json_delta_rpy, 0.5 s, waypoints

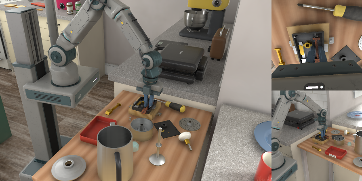R 562 -130 887, -1 0 -100, 99 -16 -1, 12. Base. Camera 737 -1060 1493, -22 84 -49, 96 26 3

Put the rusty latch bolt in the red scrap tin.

{"arm": {"position": {"x": 0.2, "y": 0.1, "z": 2.0}, "rotation": {"roll": -0.1, "pitch": -0.3, "yaw": 0.3}, "grip": 0.00}, "base": {"forward": 0.4, "left": 0.0, "turn_left": 0.0}}
